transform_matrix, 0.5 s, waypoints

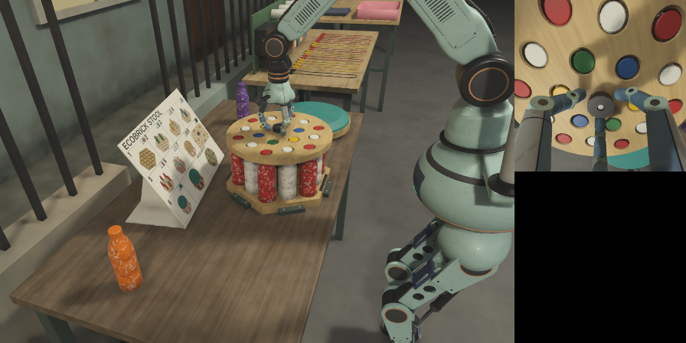R 498 6 209, 0 -1 -100, 62 -79 1, 49, tips 0 -32 146, 28 16 146, -28 16 147. Base. Camera 186 1024 724, 30 -79 -54, -94 -34 -4
matrix: 0.788 0.616 -0.002 0.498 0.616 -0.788 -0.009 0.006 -0.007 0.006 -1.000 0.209; gripper: 0.049; thumb: 0.000 -0.032 0.146; index: 0.028 0.016 0.146; middle: -0.028 0.016 0.147
base: 0.000 0.000 0.000

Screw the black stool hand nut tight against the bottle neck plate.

matrix: -0.132 0.991 0.003 0.498 0.991 0.132 -0.009 0.006 -0.009 0.002 -1.000 0.209; thumb: 0.000 -0.033 0.146; middle: -0.028 0.016 0.146
